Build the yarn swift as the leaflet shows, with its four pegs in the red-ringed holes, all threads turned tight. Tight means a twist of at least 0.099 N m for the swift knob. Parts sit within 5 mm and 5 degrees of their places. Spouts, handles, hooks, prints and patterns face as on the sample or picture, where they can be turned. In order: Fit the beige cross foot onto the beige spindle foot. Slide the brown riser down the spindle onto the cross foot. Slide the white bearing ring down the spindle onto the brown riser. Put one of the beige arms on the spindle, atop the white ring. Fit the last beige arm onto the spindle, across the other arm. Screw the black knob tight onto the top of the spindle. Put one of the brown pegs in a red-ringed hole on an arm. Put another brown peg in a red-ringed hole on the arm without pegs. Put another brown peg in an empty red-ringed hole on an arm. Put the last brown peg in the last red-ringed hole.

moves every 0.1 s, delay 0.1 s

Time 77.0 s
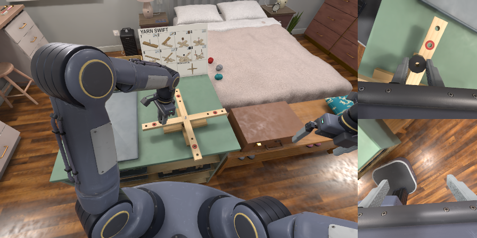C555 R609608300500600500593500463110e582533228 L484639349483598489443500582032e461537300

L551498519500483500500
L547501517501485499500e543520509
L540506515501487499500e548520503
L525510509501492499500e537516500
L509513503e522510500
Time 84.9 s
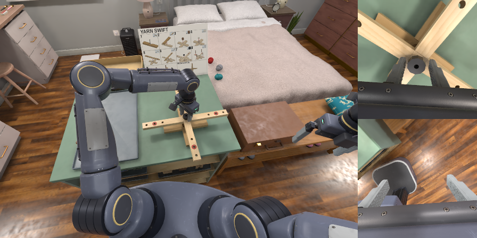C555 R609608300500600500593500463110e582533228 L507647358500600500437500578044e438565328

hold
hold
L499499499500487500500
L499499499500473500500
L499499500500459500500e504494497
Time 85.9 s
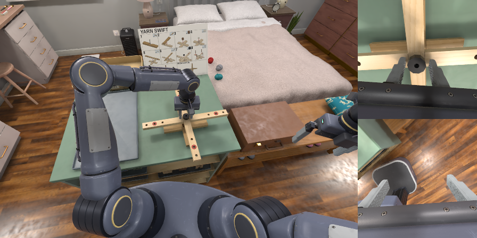C555 R609609300500600500593500463110e582533228 L507647358500600500403500475044e443558324

L499499500500442500500
L499499500500441500500
L500499499500442500500e509492493
L500499499500442500500
L499499500500443500500
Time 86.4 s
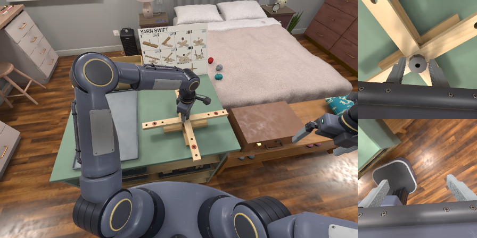C555 R609608300500600500593500463110e582533228 L507647358500600500475500403044e448553320

L499499499500443500500
L499499499500443500500
L500499499501443500500
L500499499500443500500
L500499499500443500500
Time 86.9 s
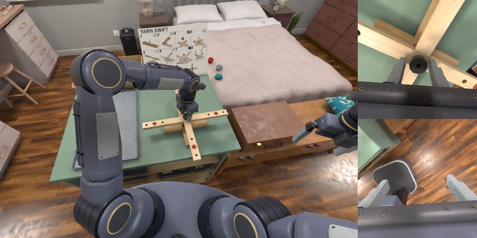C555 R609608300500600500593500463110e582533228 L507647358500600500571500429044e455548315

L499499500500443500500
L499499500500442500500
L499499499500442500500
L500499499500442500500e513495492
L500499499500443500500
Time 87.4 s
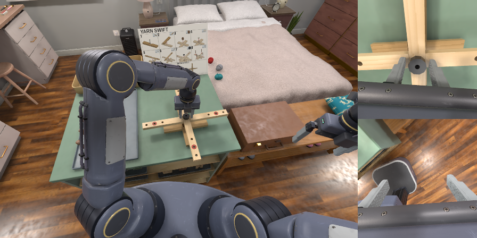C555 R609608300500600500593500463110e582533228 L508646358500600500594500535044e463545310

L499499500500443500500
L499499499500442500500
L499499499500442500500
L499499499500444500500
L500499500501444500500
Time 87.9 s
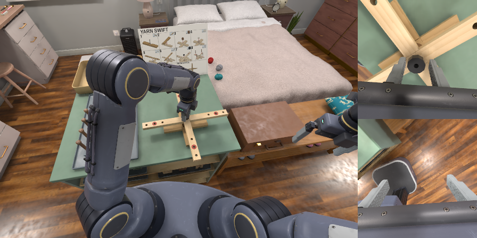C555 R609608300500600500593500463110e582533228 L507646358500600499526501597044e471543305

L500499500501444500500
L499499499500445500460
L499500499500454500460
L499499499500466500460
L499499499500481500500
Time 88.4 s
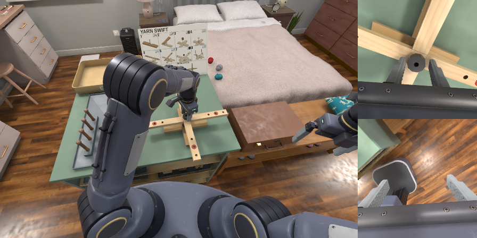C555 R609608300500600500593500463110e582533228 L508646358500600500443500582044e480543300

hold
hold
hold
L499500499500500500461
hold
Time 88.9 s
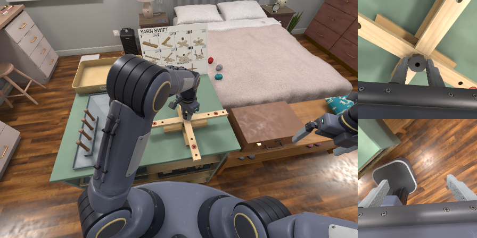C555 R609608300500600500593500463110e582533228 L508646358500600500438500578033e481543300

hold
hold
L499500500500512500500
L499500500500527500500
L498501500500541500500e484500510
L498501500500552500500
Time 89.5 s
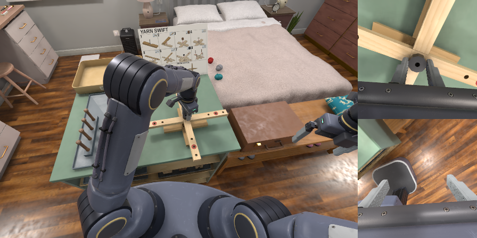C555 R609608300500600500593500463110e582533229 L508646358500600500478500597033e477543302

L498501500500556500500
L498502501501557500500
L498502501501557500500
L498502501501557500500
L498502502501559500500
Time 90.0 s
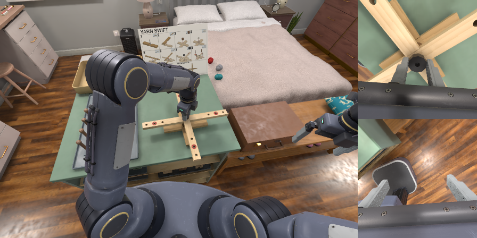C555 R609608300500600500593500463110e582533229 L508646358501600499572500569033e468543307

L498502502501558500500
L498502502501558500500
L499502502501558500500
L499502502501558500500
L500502501501556501500
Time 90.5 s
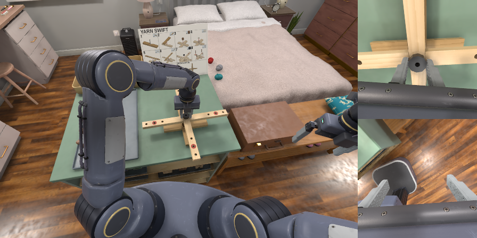C555 R609608300500600500593500463110e582533229 L507646358501600499598499483033e459546312

L501502500501542501500
L501502499500529501500
L501502499500522500500e494506507
L501502499500519500500
L501502499500520500500
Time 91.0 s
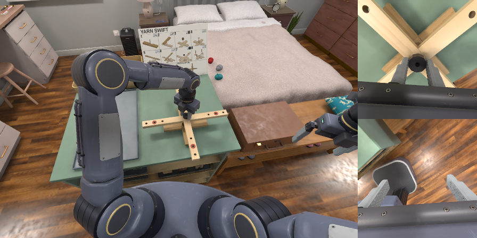C555 R609608300500600500593500463110e582533229 L507646358500600500575500434033e455548315

L501502499500522500500
L501502499500535500500
L501502499500549500500
L502502498500555500500
L502502498500557500500
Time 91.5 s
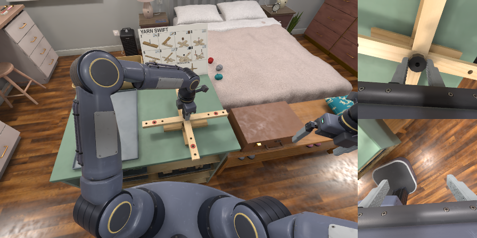C555 R609608300500600500593500463110e582533228 L507646358500600500515500401033e451551318

L502502498500558500500
L502502498500558500500
L502502497499558500500
L501502497499559500500
L501502497499558499500e488515511
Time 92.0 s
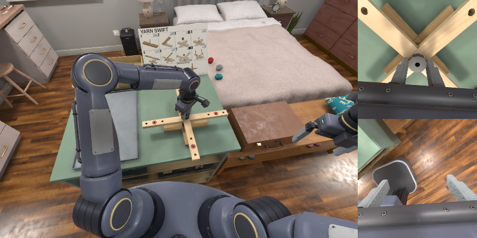C555 R609608300500600500593500463110e582533228 L507646359499600500422500437033e446556322

L501502497499559500500
L501502497499559500500
L500503497499558500500
L500503497499558500500
L499503497499556500511
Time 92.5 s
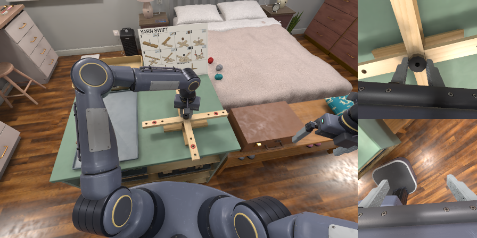C555 R609608300500600500593500463110e582533228 L508647359500600501407499536033e441562326

L499503497499548500500
L499502497499536500500e494513507
L499502498499519500500
hold
L499499499500501500500
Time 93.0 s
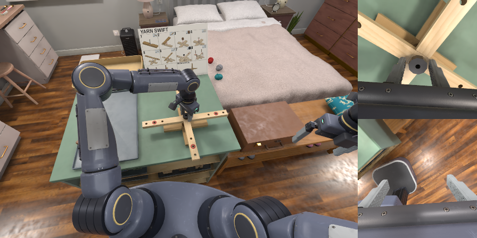C555 R609608300500600500593500463110e582533228 L508647358500600500438500578044e438567329

hold
hold
L499499499500488500500
L499499499500474500500
L500499499500459500500
L500499499500448500500
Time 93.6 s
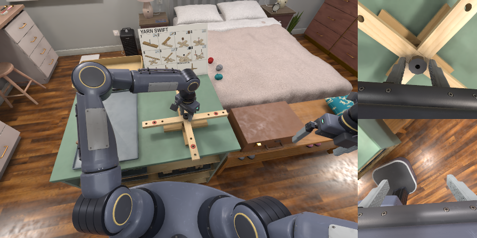C555 R609608300500600500593500463110e582533228 L507647358500600500420500560044e440564328

L500499499501445500500
L499499500501442500500
L499500499500442500500
L499499499500442500500e508491494
L499499499500443500500
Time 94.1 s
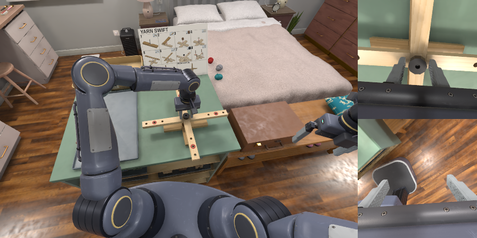C555 R609608300500600500593500463110e582533228 L508647358500600500407500464044e444558324

L499499500500442500500
L499499499500443500500
L499499499501442500500
L499499499500444500500
L500499499500442500500
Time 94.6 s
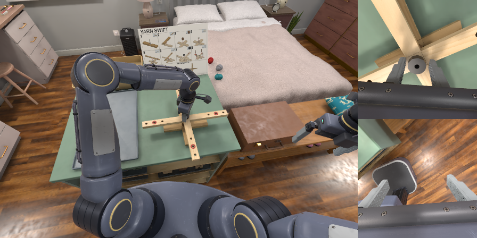C555 R609608300500600500593500463110e582533228 L508647358500600500485500401044e450552319

L499499499500443500500
L499499499500443500500
L499499499500443500500
L500499500500443500500e512494493
L499499499500444500500
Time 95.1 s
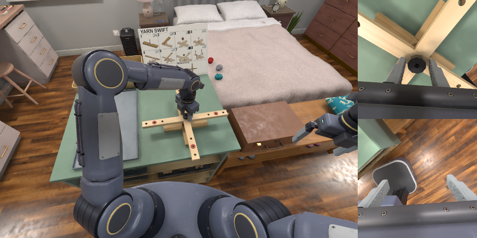C555 R609608300500600500593500463110e582533228 L508647358500600500584500445044e457548315

L499499499500442500500
L499499499500443500500
L499499499500443500500
L499499499500443500500
L499499499500443500500
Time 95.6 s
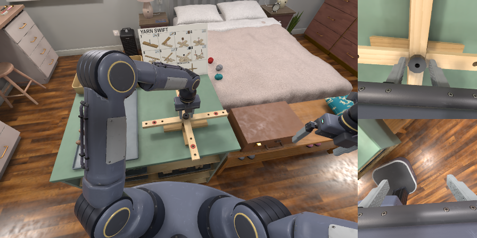C555 R609609300500600500593500463110e582533228 L507647358500600500594500535044e464544309

L499500500500442500500
L499500500500442500500
L499499499500442500500e516498491
L499499499501444500500
L499499499501443500500
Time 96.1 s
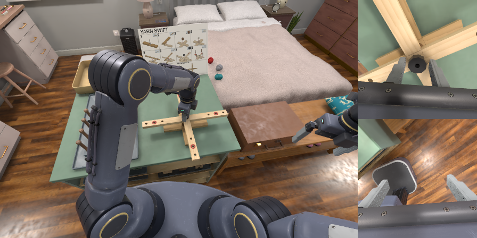C555 R609609300500600500593500463110e582533228 L507647358500600500516500599044e473543304

L499499499500445500460
L499499499500453500460
L499499500500466500460
L499499499500482500500
L499500499500493500465
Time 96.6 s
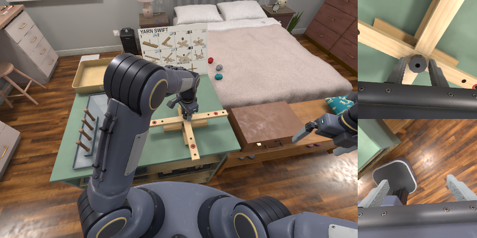C555 R609609300500600500593500463110e582533228 L507647358500600500440500580033e480543300

hold
hold
hold
hold
L499500499500513500500
L499500499500527500500
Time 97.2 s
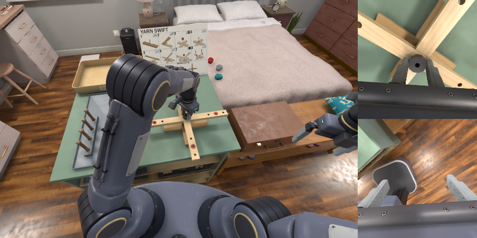C555 R609609300500600500593500463110e582533228 L507647358500600500443500582032e480543300

L499501499500541500500
L499501499500551500500e481501512
L499502499500557500500
L499502499500557500500
L499502499500558500500
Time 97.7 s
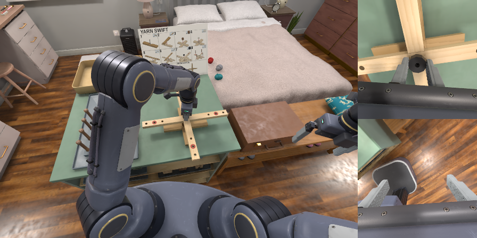C555 R609608300500600500593500463110e582533228 L508647358500600500528500596032e471543305

L499502499500558500500
L499502499500558500500
L499502499500557500500
L499502499500557500500
L499502499500558500500
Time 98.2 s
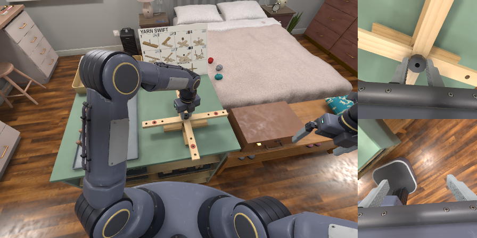C555 R609608300500600500593500463110e582533229 L507647358500600500597500524032e463545311

L499502499500558500500
L500502499500558500500
L500502499499558500500
L500502499499558500500
L500502499500557500500e484511512
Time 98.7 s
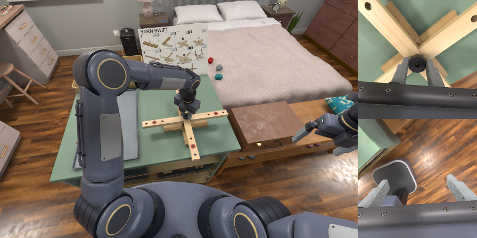C555 R609608300500600500593500463110e582533229 L507647358500600500570500429032e456548315

L500502499500558500500
L500502499499558500500
L500502498499557500500
L500502498500557500500
L500503498499558500500
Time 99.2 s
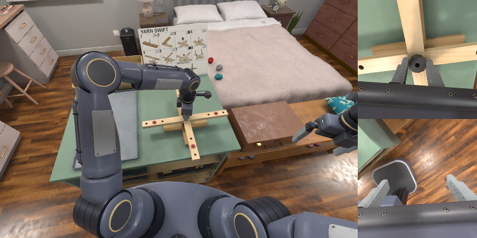C555 R609608300500600500593500463110e582533228 L507647358500600501474501403032e448553320

L500503498499559500500
L500503498499555500500
L500503498499543500500
L500503498499528500500
L500503498499522500500
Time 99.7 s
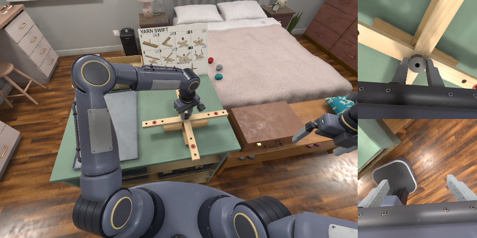C555 R609608300500600500593500463110e582533228 L508647358500600501411500455032e444558324

L500503497499520500500
L500503497499519500500
L500503497499521500500
L500503497499534500500
L500503497499549500500e492515510
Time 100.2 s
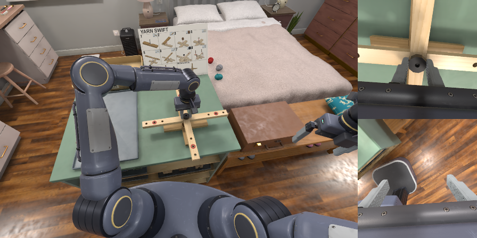C555 R609608300500600500593500463110e582533228 L508647358500600501400500506032e442560325

L500503498499556500500
L499503498499555501512
L499503498499547501500
L499503498499535500500
L499503498499520500500
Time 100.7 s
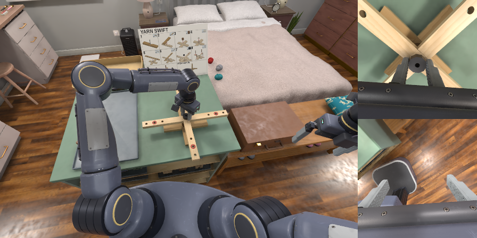C555 R609609300500600500593500463110e582533228 L508647358501600500433500574032e438566328

hold
hold
hold
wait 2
L499499499500488500500
L499499499500473500500
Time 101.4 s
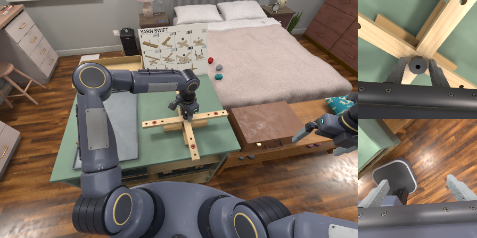C555 R609609300500600500593500463110e582533228 L508648358500600500437500578044e439567329

L500499499501458500500e505493496
L500499499501449500500
L499499499500445500500
L499499500500443500500
L499499499500443500500
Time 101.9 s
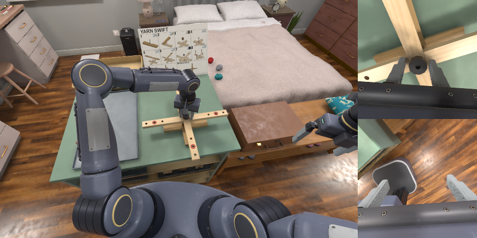C555 R609608300500600500593500463110e582533228 L508647358500600500400500505044e442561326

L499499499500442500500
L499499499500443500500
L500499499500443500500e509491494
L499499499500442500500
L499500499500442500500
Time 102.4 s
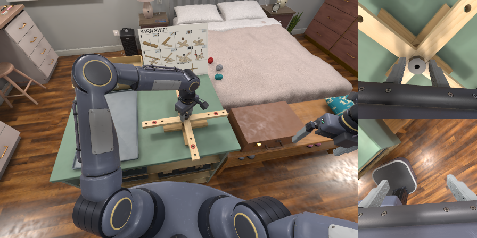C555 R609608300500600500593500463110e582533228 L508647358500600500445500416044e447555322

L499499499500442500500
L499499499500443500500
L499499499500443500500
L499499499500442500500
L499499500500444500500
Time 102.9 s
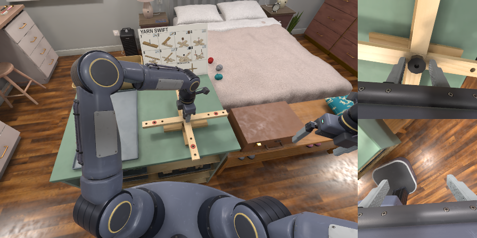C555 R609608300500600500593500463110e582533228 L507648358500600500546500411044e454549317

L499499500500443500500
L500499499500443500500
L500499499500443500500e512495493
L499499499500443500500
L498500499500442500500
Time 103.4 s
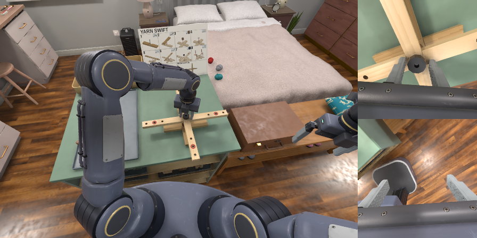C555 R609608300500600500593500463110e582533228 L508647358500600500600500495044e460546312

L499499499500443500500
L500499499500442500500
L500499499500443500500
L499500499500444500500
L499499500500444500500
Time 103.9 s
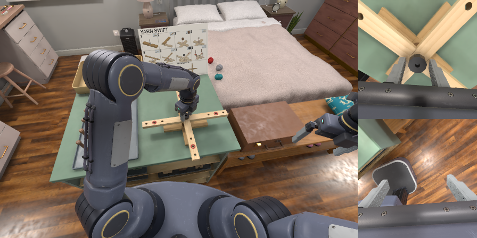C555 R609609300500600500593500463110e582533228 L508647358500600500555500584044e469543307

L499499500500443500500
L499499499501443500500
L499499499501444500460
L499499499500454500460
L499499499500467500460e508501496
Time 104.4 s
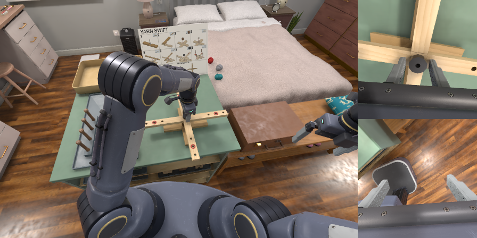C555 R609609300500600500593500463110e582533228 L508647358500600500452500588036e479543301

L498500499500482500465
L499500499500493500500
hold
hold
L499500499500514500500
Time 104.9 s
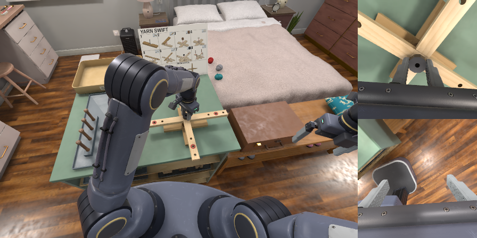C555 R609608300500600500593500463110e582533228 L508647358500600500437500578031e479543301

L499501498500528500500
L499501498500542500500
L499502498500553500500
L499502499500558500500
L499503499500560500500
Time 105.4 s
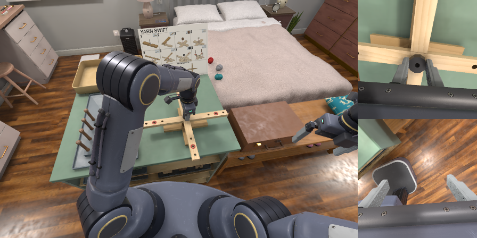C555 R609608300500600500593500463110e582533228 L508647358500600500500500600031e473543305

L499503499500559500500
L499503499500559500500
L499503499500559500500
L499503499500556499500
L499503499500543499500
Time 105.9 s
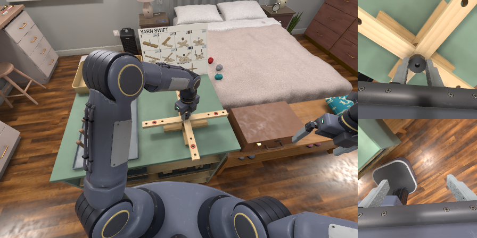C555 R609608300500600500593500463110e582533229 L508647358500600500587500549031e464545310

L499503499500530500500
L499503499500522500500
L499503499500520499500
L500503499500520499500
L500503499500522500500
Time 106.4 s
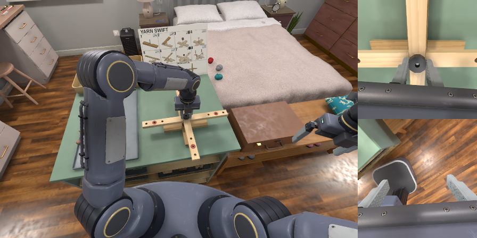C555 R609608300500600500593500463110e582533229 L507647358500600500600500501031e461546312

L500503499500536500500e489507510
L500503499499550500500
L500503499499558499500
L500503499499559499500
L500503499500560500500
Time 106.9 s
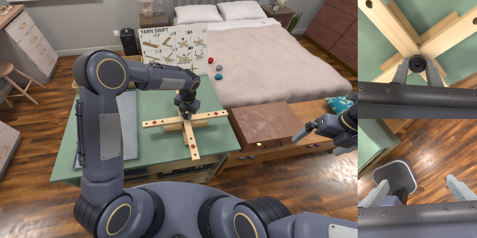C555 R609609300500600500593500463110e582533229 L507647358500600500571500429031e454549317

L500503498500559500500
L500503498499560500500
L500503498499557500500
L500503498499541500500
L500503498499526500500
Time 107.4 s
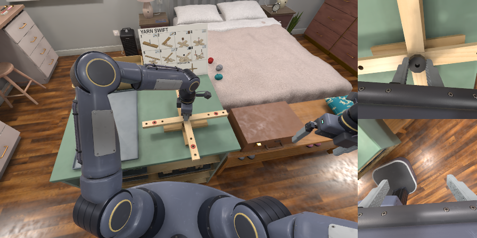C555 R609609300500600500593500463110e582533228 L507647358500600501477501403031e448554321

L500503498499517500500
L500503498499516500500
L500503498499515501500
L500503498499517501500
L500504498499528500500
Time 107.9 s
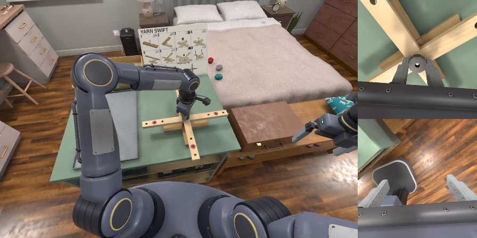C555 R609609300500600500593500463110e582533228 L507647358500600500448501415031e446555322

L500504497499539501500
L500504497500544501500e493513509
L500504497499544500500
L499499499500487500500
hold
